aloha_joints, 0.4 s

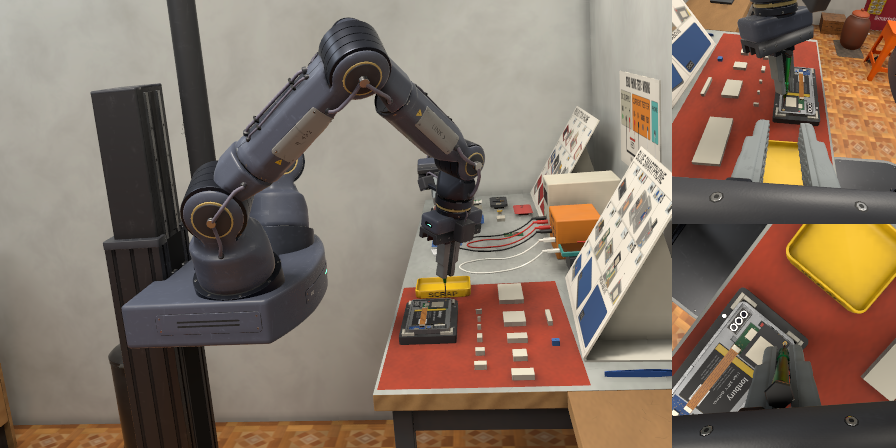R joints -4 50 23 98 -29 51 -90, 422 -12 862, -18 19 -97, 72 69 0, 8. L joints 30 32 6 104 40 70 43, 422 176 963, 1 -90 -43, -100 -1 0, 24. Torso joints 506. Base. Camera 486 -1441 1286, -18 96 -22, 98 16 -10
[0.517, 0.555, 0.113, 1.823, 0.696, 1.219, 0.757, 0.22, -0.068, 0.872, 0.395, 1.714, -0.499, 0.896, -1.569, 0.08, 0.506, 0.000, 0.000, 0.000]

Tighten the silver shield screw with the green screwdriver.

[0.517, 0.555, 0.113, 1.824, 0.696, 1.220, 0.757, 0.22, -0.072, 0.994, 0.511, 1.575, -0.650, 1.165, -2.137, 0.00, 0.506, 0.000, 0.000, 0.000]
